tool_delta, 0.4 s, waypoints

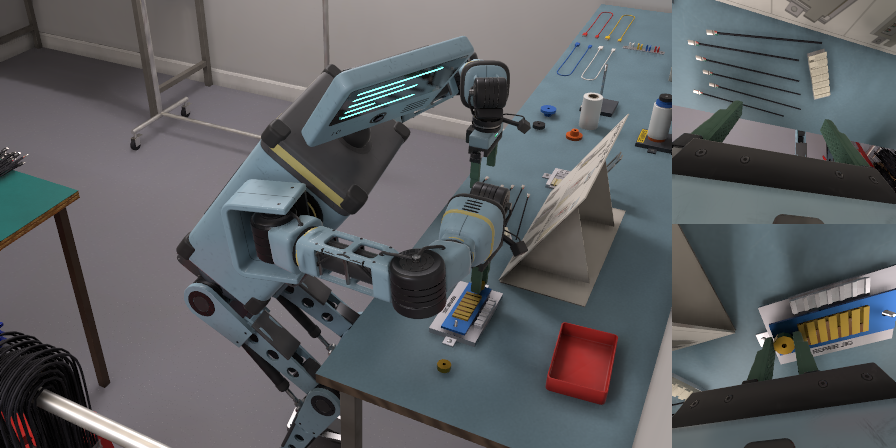R 290 1052 1324, -1 100 0, -53 0 -85, 26. L 338 956 1632, 1 100 0, -47 0 -88, 110. Base. Camera 1091, -1 56 83, 100 2 0

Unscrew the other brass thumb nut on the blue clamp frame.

R500501501500500394474 L500500500 B500500500
